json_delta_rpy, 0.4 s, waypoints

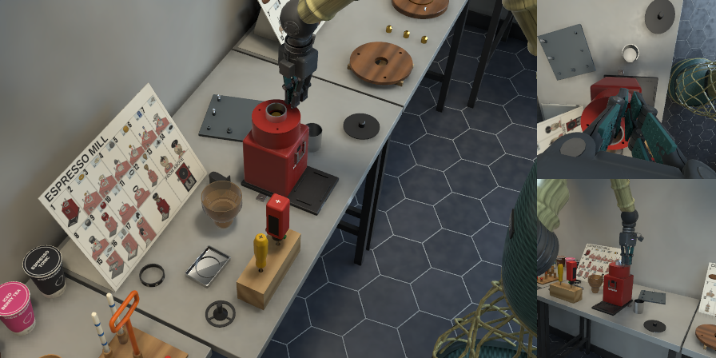R 704 -320 263, 1 -1 -100, -87 49 -1, 8. Base. Camera 485 972 1452, 14 -64 -75, -98 -21 0

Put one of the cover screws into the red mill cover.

{"arm": {"position": {"x": 0.3, "y": 0.1, "z": -8.4}, "rotation": {"roll": 0.0, "pitch": -0.1, "yaw": 0.0}, "grip": 0.00}, "base": {"forward": -0.1, "left": 0.0, "turn_left": 0.0}}
